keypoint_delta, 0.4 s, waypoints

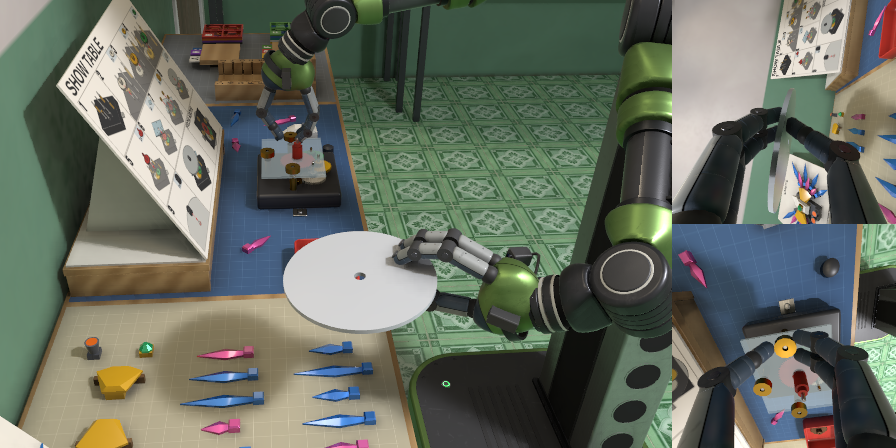R -73 544 1111, 0 100 1, 100 0 -1, 20, tips 0 -19 145, 12 18 147, -12 18 147. L 89 448 603, -91 -17 37, -16 98 7, 0, tips 0 9 144, 12 -7 146, -12 -6 146. Base. Camera 625, 1 56 83, 100 -2 0

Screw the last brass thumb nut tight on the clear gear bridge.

R501501501519499505479499491t500513495i500489496m500489496 L500500500500500499501500499t500475486i500527483m500523487 B500500500
